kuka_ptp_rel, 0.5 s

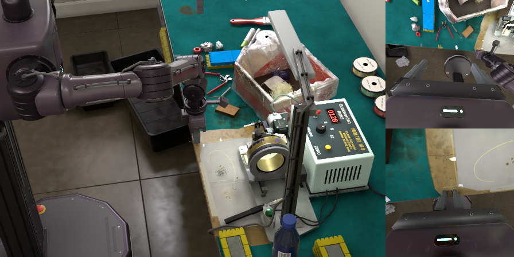R joints 94 6 -123 76 -59 11 -16, 511 -30 12, 0 0 -100, -3 -100 0, 15. L joints 141 16 -139 74 -78 54 132, 557 200 374, 0 0 -100, 0 -100 0, 110. Torso joints 676. Camera 291 -1465 1454, 10 71 -70, 99 -16 -2

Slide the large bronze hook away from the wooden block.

R: PTP_REL {A1 0.29, A2 0.24, A3 -0.23, A4 0.65, A5 0.25, A6 -0.05, A7 -1.44}
R: GRIP(21.1)
